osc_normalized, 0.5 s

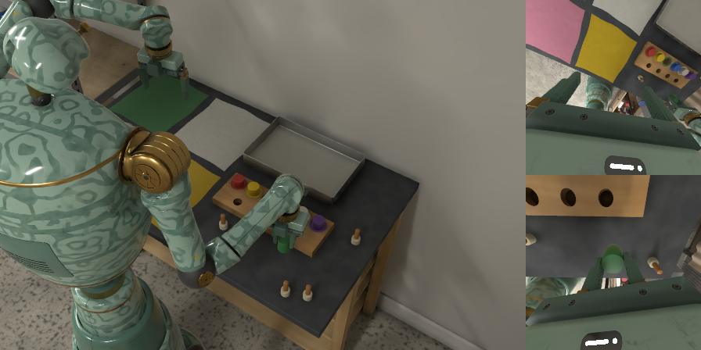R 240 -448 109, -1 1 -100, 1 -100 -1, 35. L 409 -39 389, 0 0 -100, 0 -100 0, 110. Base. Camera -640 -722 1413, 62 24 -75, 36 -93 0

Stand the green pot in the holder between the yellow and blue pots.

[0.383, 0.240, 0.011, -0.002, 0.008, 0.079, 0.60, 0.000, 0.000, 0.000, 0.000, 0.000, 0.000, -1.00, 0.000, 0.000, 0.000]
